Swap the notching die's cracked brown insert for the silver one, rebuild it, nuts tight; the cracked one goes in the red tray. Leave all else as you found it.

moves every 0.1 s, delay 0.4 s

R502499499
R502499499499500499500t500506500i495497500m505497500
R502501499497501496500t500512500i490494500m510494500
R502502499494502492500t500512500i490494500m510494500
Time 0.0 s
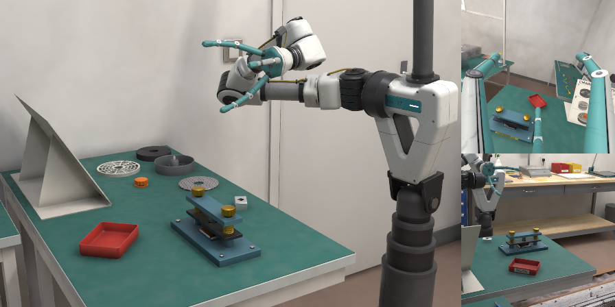C517 R497556593424507435440531574175t500404700i583548700m417548700e503585704

R501504498492502488500t500511500i491495500m509495500
R501506498489503484500t500511500i490495500m510495500
R501507498487503482500t500511500i491495500m509495500
R501508498486503480500t500511500i491495500m509495500
R501507498485504480500t500511500i491494500m509494500
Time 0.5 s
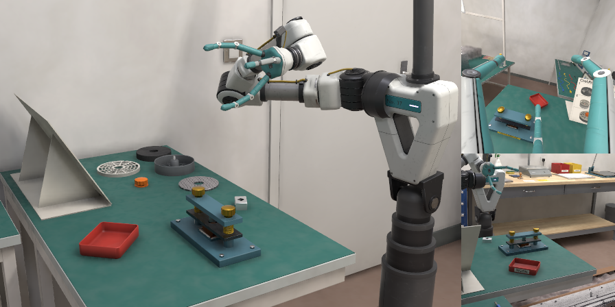C517 R497556593424508436442535574157t500415700i574542700m426542700e502586703

R501507498485504479500t500511500i491494500m509494500
R501507498485504479500t500511500i490494500m510494500
R501507498485504479500t500511500i490495500m510495500
R500508498485504479500t500511500i490495500m510495500
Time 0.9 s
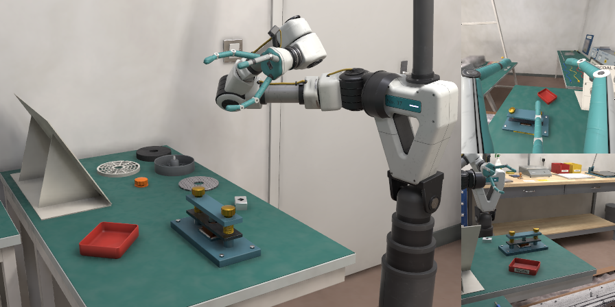C517 R497559592424514437452554569130t500429700i562536700m438536700e501588699

R500507498485504479500t500512500i490494500m510494500e501510503
R500507498485504479500t500512500i490494500m510494500e502504510
R500507499485504479500t500512500i490494500m510494500e503504511
R501507499485504479500t500512500i490494500m510494500
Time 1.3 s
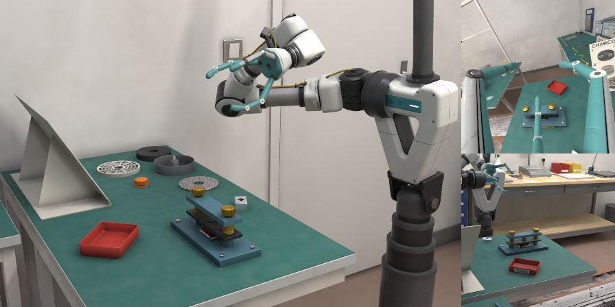C517 R496562592425520437468572561105t500442700i552529700m448529700e501592695

R501508498486505479500t500512500i489494500m511494500
R500509497486506480500t500506500i489494500m511494500e502507503
R500509497487508480500t500506500i495497500m505497500e501501504
R501510497487509480500i496497500m504497500e501497504
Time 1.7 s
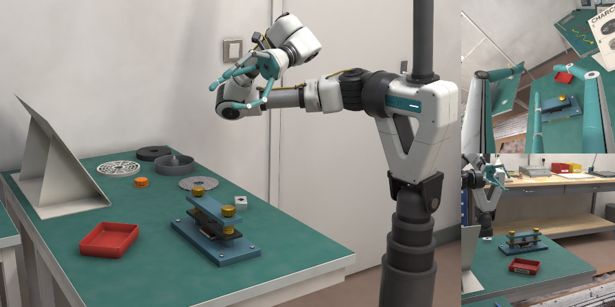C517 R496565591428528436492588547072t500460700i537522700m463522700e501594694

R501509498487509479500t500507498i494496498m506496498e501495506
R500510497487509479500t500501500i499499500m501499500e501499504
R499509498488509479500t500499500i499500500m501500500e501503502
R500509498488509479500i502501501m499501501e501500505
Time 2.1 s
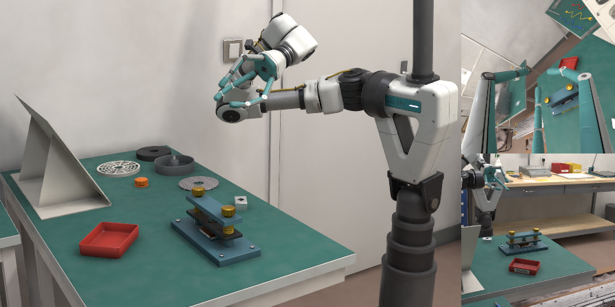C517 R496569591431533435512593535047t500470700i526515700m474515700e501596694

R500508498488509479500e501500507
R500509498487509479500e503502506
R500508498487509479500
R500508497487509479500
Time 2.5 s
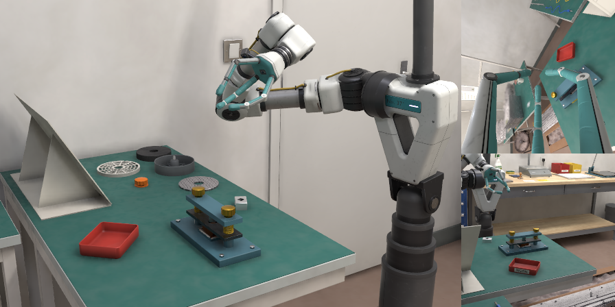C517 R495572590433540437536591519038t500475699i522512699m478512699e501594694

R500509498488509479500
R500509498488510480500
R500509498488510480500e503510503
R501509498489512480500e501502506
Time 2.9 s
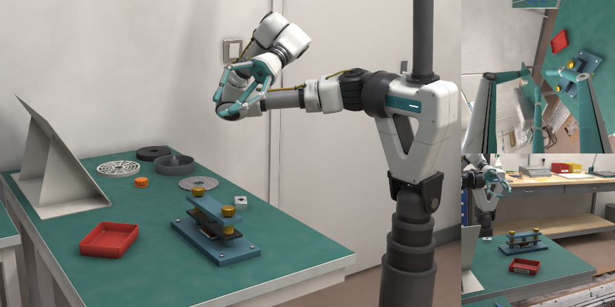C517 R495576590437547438560580500040t500474699i523513700m477513700e501595694

R500508498490513480500e501498503
R500508498490514480500e500494506
R500508497491514480500e500495505
R500508497491514480500e500496506
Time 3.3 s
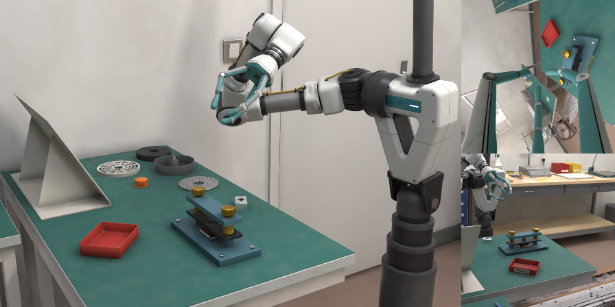C517 R495580589442552437576563483040t500474699i523513700m477513700e501599692

R500508498491514480500e501494508
R500508498491514480500e501497506
R500508498491514480500e501502504
R499509497491513480500
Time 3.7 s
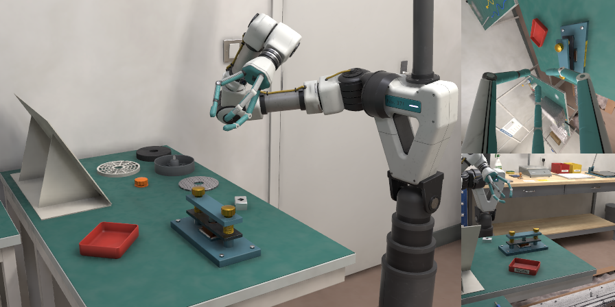C517 R495583589445557439583545467040t500474699i523513700m477513700e501597693

R499509496491513480500
R498509496491514480500
R497508496491514480500
R497509496491514480500
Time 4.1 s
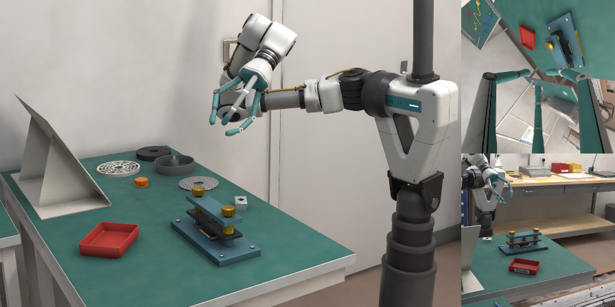C517 R494587588450563441584519449040t500474699i523513700m477513700e501595693

R496509495495513481500e500506497
R494510493502510483500e497494493
R493510491510506484500e494478488
R492510489516503485500e493467483
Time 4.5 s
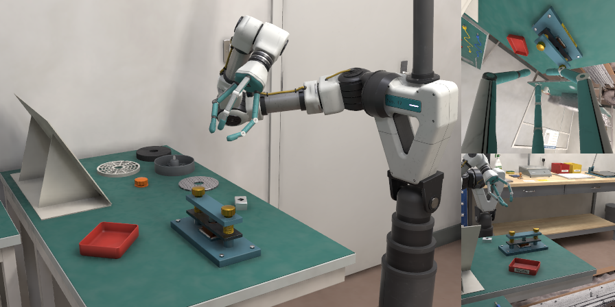C517 R494590587456568442577495436040t500474699i523513700m477513700e501599691

R490510487519501485500e493460479
R489511486521500486500e494458476
R487512485521500486500e496458472
R486512485522500486500e498459469
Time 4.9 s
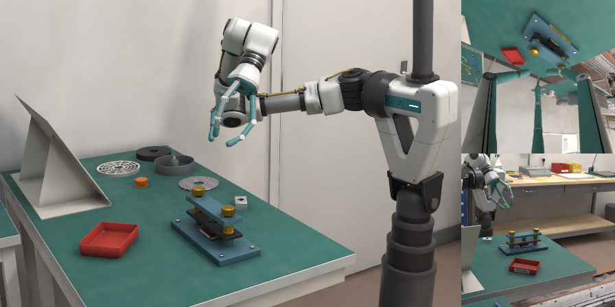C517 R492595586463576446566480427040t500474699i523513700m478513700e501598688

R485512485522500486500e501460465
R485513485521500486500e503461460
R486513486520500487500e506465461
R488513488518501488500e507472461
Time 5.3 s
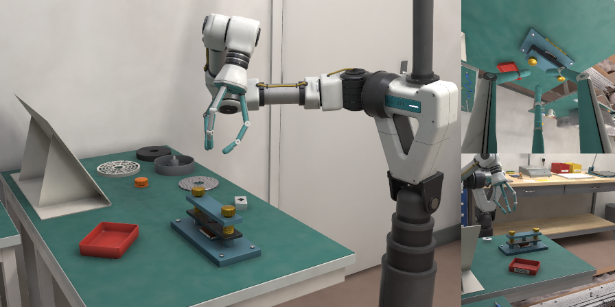C517 R489600583477591465562486423040t500474699i523513700m478513700e498584680

R492513491514501491500e507479471
R495515494e504487484
R498513497e502491497
Re501493503
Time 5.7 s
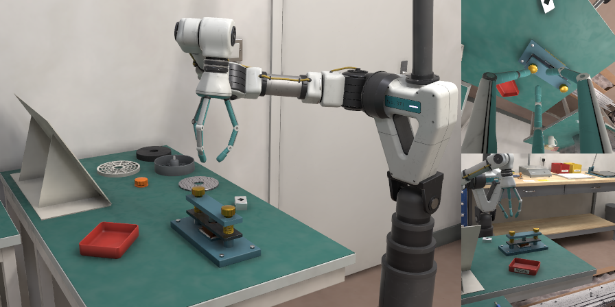C517 R485605579492599488561495421040t500474699i523513700m478513700e499572667

R501503500
hold
hold
hold
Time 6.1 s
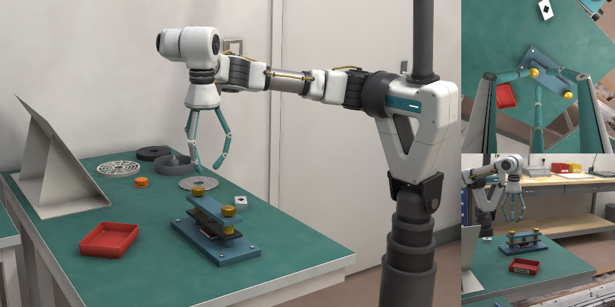C517 R483609578500600500560500420040t500474699i523513700m478513700e501566660

hold
hold
hold
R503498500
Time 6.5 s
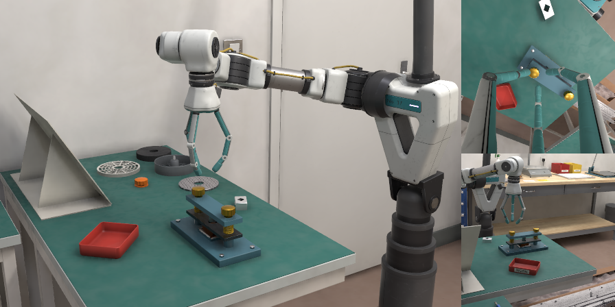C517 R483611578500600500560500420040t500474699i523513700m478513700e501564661

hold
R503497500
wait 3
R499506499e500499502
R495515499e500498504
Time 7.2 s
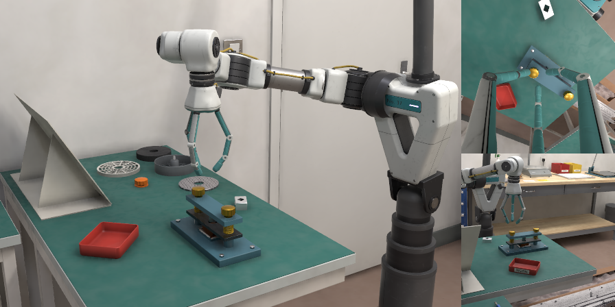C517 R483611578500600500560500420040t500474699i523513700m478513700e501564661

R492526499
R491532499
R493531499
R496526499
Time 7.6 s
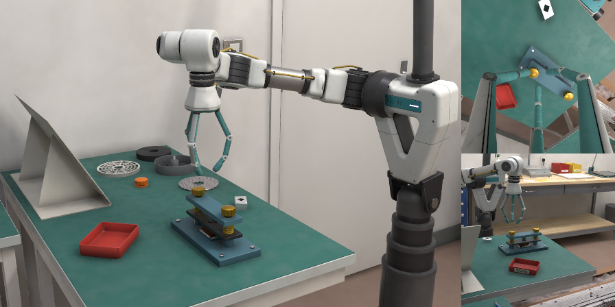C517 R483611578500600500560500420040t500474699i523513700m478513700e501564661

R500515500
R502507500
hold
hold
